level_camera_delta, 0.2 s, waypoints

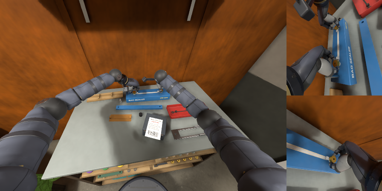R 138 475 573, 20 98 2, 16 -5 99, 12, tips 15 27 124, 15 65 125, 7 44 66, -9 40 58, -21 40 53. L -68 474 549, -5 98 19, -87 5 -50, 11, tips 15 -29 124, 15 -65 126, 7 -44 65, -9 -41 57, -22 -41 52. Base. Head 0 43. Camera 547, 0 68 73, 100 0 0

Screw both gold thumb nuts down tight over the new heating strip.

R501499498500491500501t500499500i500502500m500500502r500500501l500500501 L501499500500491500501t500502500i500499500m500500503r500501501l500501501 B500500500 E501500
